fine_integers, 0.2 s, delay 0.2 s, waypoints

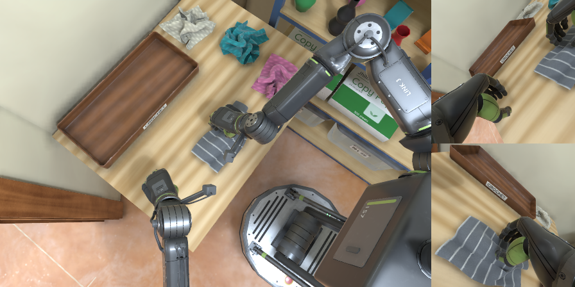R 512 -60 49, -2 0 -100, 100 -5 -2, 27, tips 15 27 124, 21 68 125, 4 69 125, -13 69 122, -28 70 109. L 530 175 91, -1 0 -100, -93 37 1, 26, tips 15 -26 125, 21 -67 125, 4 -68 125, -12 -68 122, -28 -69 110. Base. Camera 375 176 933, 14 -21 -97, -81 -59 1
51169,-5973,4934,-22712,-21505,119,2655,1493,2676,12407,2109,6796,12543,417,6867,12540,-1253,6854,12180,-2797,7046,10904,53047,17539,9068,17611,-25975,-96,2574,1484,-2639,12473,2103,-6675,12510,432,-6752,12535,-1244,-6795,12186,-2758,-6917,10965,0,0,0

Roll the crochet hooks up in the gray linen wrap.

51305,-6438,4926,-22583,-21349,382,3726,1488,2019,12416,2110,7248,12544,417,7267,12540,-1253,7314,12180,-2798,7506,10905,53009,17471,9078,17611,-25975,-92,2584,1504,-2705,12474,2100,-6654,12508,436,-6667,12529,-1241,-6756,12181,-2754,-6897,10967,12,-58,-4
